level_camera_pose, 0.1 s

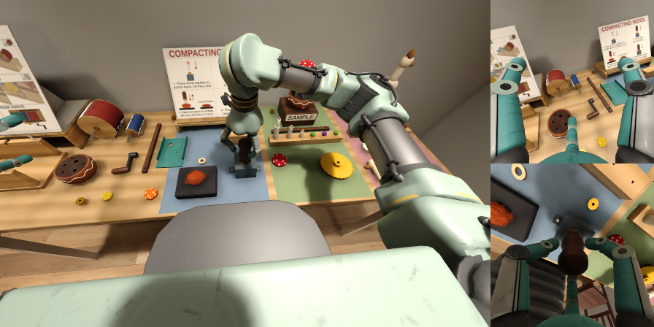R -1 380 326, 0 100 0, 99 0 11, 47, tips 0 -32 146, 27 15 146, -27 16 146. L -508 232 244, 16 20 97, 93 -35 -8, 142, tips 0 82 147, 71 -41 147, -71 -41 147. Base. Head -5 55. Camera 503, 0 82 57, 100 0 0
R500595332500600500599500511047t500500500i500500500m500500500 L373558311516520597593465492142t500500500i500500500m500500500 B500500500 E500500

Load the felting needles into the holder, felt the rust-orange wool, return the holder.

R500595332500600500599500511041t500504500i496498500m504498500
